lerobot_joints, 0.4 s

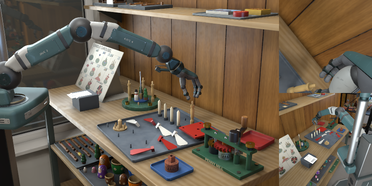R joints -22 56 60 22 -23, 770 289 142, 20 -17 -96, 76 64 5, 26, tips 15 26 125, 24 67 125, 7 67 125. Torso joints 637. Base. Camera 822 -1175 637, -19 93 -31, 98 19 -3
{"j1.pos": -22.1, "j2.pos": 55.7, "j3.pos": 60.0, "j4.pos": 22.3, "j5.pos": -22.7, "grip.pos": 27, "thumb_x.pos": 14.8, "thumb_y.pos": 26.1, "thumb_z.pos": 124.6, "index_x.pos": 24.1, "index_y.pos": 66.9, "index_z.pos": 124.9, "middle_x.pos": 6.7, "middle_y.pos": 67.4, "middle_z.pos": 125.4, "t1.pos": 636.9, "forward.pos": 0.0, "left.pos": 0.0, "turn_left.pos": 0.0}

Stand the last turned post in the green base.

{"j1.pos": -22.0, "j2.pos": 56.3, "j3.pos": 60.4, "j4.pos": 21.1, "j5.pos": -22.9, "grip.pos": 27, "thumb_x.pos": 15.0, "thumb_y.pos": 25.3, "thumb_z.pos": 124.7, "index_x.pos": 24.1, "index_y.pos": 66.9, "index_z.pos": 124.9, "middle_x.pos": 6.7, "middle_y.pos": 67.5, "middle_z.pos": 125.4, "t1.pos": 636.9, "forward.pos": 0.0, "left.pos": 0.0, "turn_left.pos": 0.0}
